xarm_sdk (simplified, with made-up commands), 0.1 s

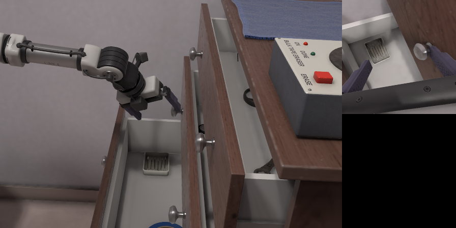R 840 -68 545, 62 -10 -77, 38 -83 41, 110. Camera 64 -730 1125, 68 54 -50, 64 -77 5
arm.set_servo_cartesian([839.9, -68.1, 544.6, 151.8, -28.5, 39.1])
arm.set_gripper_position(850)

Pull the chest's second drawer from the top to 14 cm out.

arm.set_servo_cartesian([821.5, -38.4, 537.8, 154.3, -28.4, 38.8])
